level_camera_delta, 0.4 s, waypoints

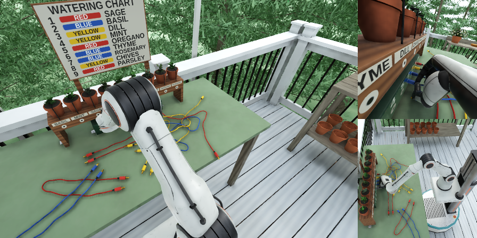R -225 696 723, -8 87 48, 83 -21 52, 0, tips 23 55 154, 26 76 157, 9 63 92, -14 60 82, -31 58 75. Base. Head -33 44. Camera 721, 0 69 72, 100 0 0

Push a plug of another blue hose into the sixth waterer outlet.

R502490496499500500511t501489500i498513500m500500510r500500510l501497509
